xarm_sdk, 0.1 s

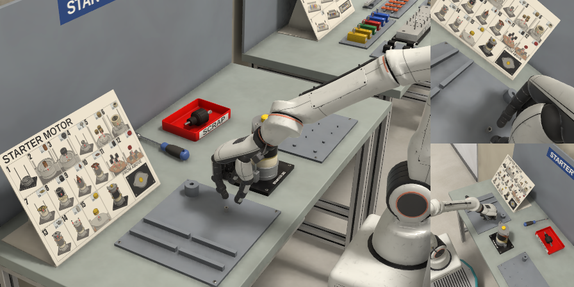R 495 114 61, 0 0 -100, 100 0 0, 6, tips 21 47 176, 22 86 178, 9 62 106, -14 57 94, -31 55 85. Base. Camera -232 1410 1109, 44 -74 -51, -86 -52 0
arm.set_servo_cartesian([494.7, 114.4, 60.8, 179.8, -0.2, 89.9])
arm.set_gripper_position(36)
arm.move_thumb(21.1, 46.9, 176.5)
arm.move_index(22.0, 86.1, 178.1)
arm.move_middle(8.8, 61.8, 105.5)
arm.move_ring(-13.7, 56.9, 93.6)
arm.move_little(-30.5, 55.3, 84.7)
base.move(0.0, 0.0, 0.0)

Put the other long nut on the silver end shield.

arm.set_servo_cartesian([503.2, 121.3, 42.5, 179.9, -0.2, 87.8])
arm.set_gripper_position(37)
arm.move_thumb(20.6, 46.5, 176.4)
arm.move_index(21.4, 86.6, 177.8)
arm.move_middle(8.8, 61.5, 105.5)
arm.move_little(-30.4, 55.3, 84.8)
